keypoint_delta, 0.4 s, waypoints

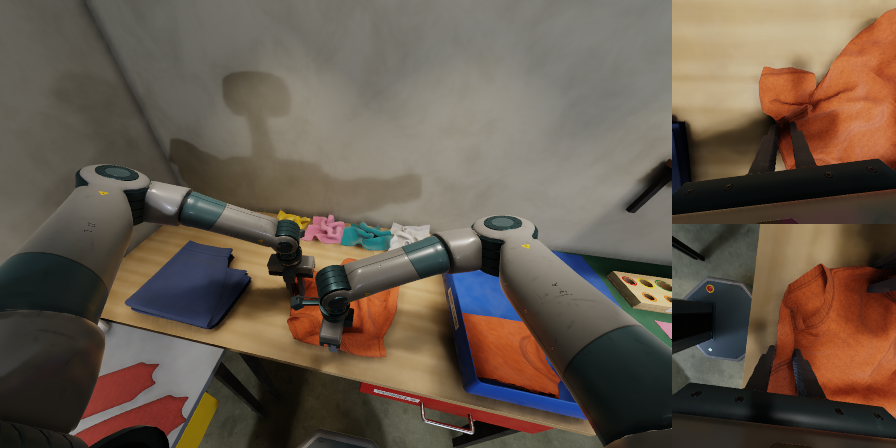R -3 653 263, 0 100 0, 17 0 99, 33. L -128 660 416, 1 100 0, 100 -1 -8, 22. Base. Camera 675, 0 65 76, 100 0 0

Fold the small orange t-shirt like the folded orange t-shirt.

R499501492504501523495501475 L503502500483500502514500498 B500500500
